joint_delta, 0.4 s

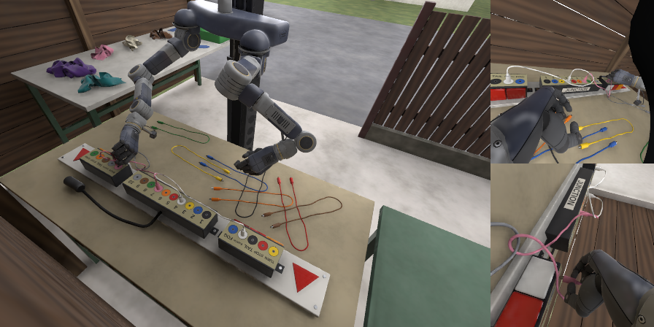R joints 9 63 -80 65 4 -26 -10, 697 78 881, 90 -10 -42, 15 99 7, 2, tips 17 34 106, 18 56 108, 7 45 63, -10 43 56, -22 41 51. L joints 30 97 120 79 -70 -116 -79, 400 427 921, 7 -82 -57, -100 -8 0, 11, tips 18 -28 106, 17 -66 108, 7 -43 74, -10 -40 66, -21 -39 59. Torso joints 505. Base. Camera 861 804 1482, -57 -43 -70, -65 76 6

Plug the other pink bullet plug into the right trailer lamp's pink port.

R498509486488536507494498t501506497i501493496m500500500r500500500l501499501 L500500500499500501501501t500500500i500499500m500500500r500500500l500500500 B500500500
